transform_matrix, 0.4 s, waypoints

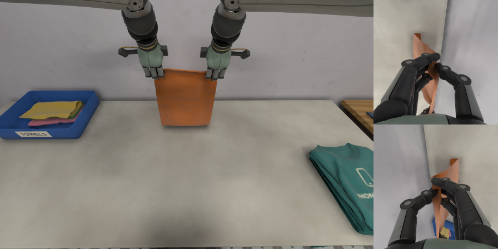R 678 -101 360, 49 0 -87, -87 0 -49, 1, tips 0 -5 143, 23 0 143, 0 14 148, -23 3 144. L 677 113 365, 48 1 -88, 88 0 48, 0, tips 0 5 143, 23 0 144, 0 -12 148, -23 -1 144. Base. Head 0 48. Camera 135 0 667, 67 0 -75, 0 -100 0
right matrix: 0.001 -0.873 0.488 0.678 -1.000 -0.001 0.000 -0.101 0.001 -0.488 -0.873 0.360; gripper: 0.001; thumb: 0.000 -0.005 0.143; index: 0.023 0.000 0.143; middle: 0.000 0.014 0.148; ring: -0.023 0.003 0.144
left matrix: -0.008 0.875 0.483 0.677 1.000 0.003 0.009 0.113 0.007 0.483 -0.875 0.365; gripper: 0.000; thumb: 0.000 0.005 0.143; index: 0.023 0.000 0.144; middle: 0.000 -0.012 0.148; ring: -0.023 -0.001 0.144
base: 0.000 0.000 0.000
head: -0.002 0.837

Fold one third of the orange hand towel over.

right matrix: 0.002 -0.888 0.460 0.634 -1.000 -0.003 -0.002 -0.102 0.003 -0.460 -0.888 0.318; gripper: 0.000; thumb: 0.000 0.004 0.138; index: 0.023 0.002 0.144; middle: 0.000 0.003 0.144; ring: -0.023 0.000 0.143
left matrix: -0.008 0.889 0.457 0.631 1.000 0.004 0.009 0.113 0.006 0.457 -0.889 0.323; thumb: 0.000 -0.004 0.138; index: 0.023 -0.002 0.144; middle: 0.000 -0.001 0.144; ring: -0.023 0.000 0.143
head: -0.002 0.843
